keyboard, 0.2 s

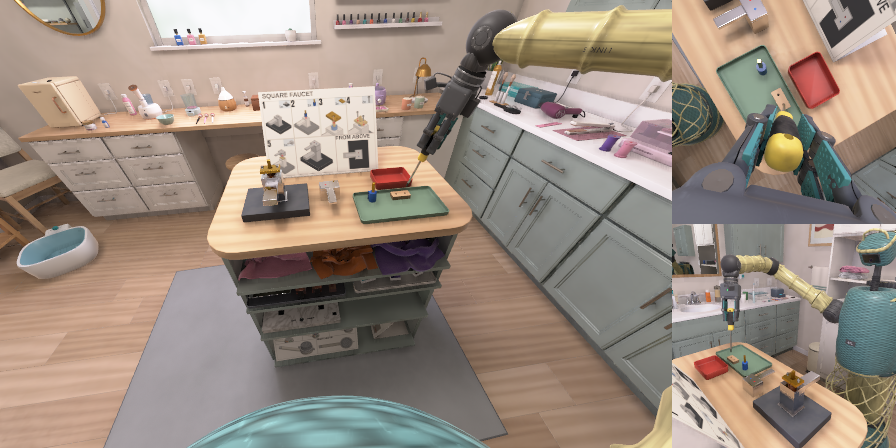R 251 262 635, -23 96 17, 61 1 79, 31. Base. Camera 462, -2 65 76, 100 2 0

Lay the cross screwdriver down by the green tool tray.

> d1 x31
